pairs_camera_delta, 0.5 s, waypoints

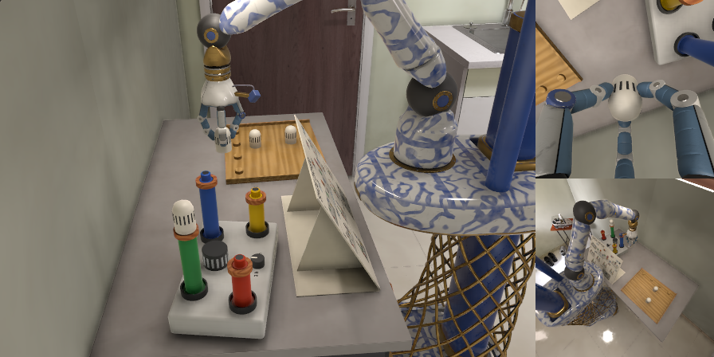R -109 -102 1171, 3 86 51, -80 33 -50, 32, tips 0 -24 145, 21 13 146, -21 12 145. Base. Camera 1552, -3 -86 -51

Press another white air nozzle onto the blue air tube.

position x=-21 y=+26 z=-120 rotation rx=-0.2 ry=+0.0 rz=-0.1 grip=-15 thumb thumb_x=+0 thumb_y=+29 thumb_z=-16 index index_x=-36 index_y=-22 index_z=-27 middle middle_x=+35 middle_y=-19 middle_z=-25 | base forward=+0 left=+0 turn_left=+0.0
